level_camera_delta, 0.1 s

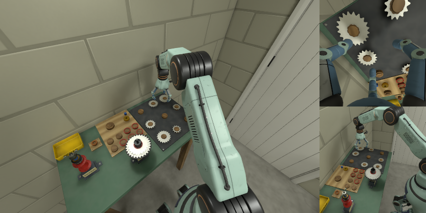R 18 559 647, 0 100 0, -26 0 -96, 93, tips 0 -55 147, 47 27 147, -48 27 147. Base. Camera 645, 0 71 70, 100 0 0

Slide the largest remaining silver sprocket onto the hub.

R512520538501503500501t500500500i500500500m501500500
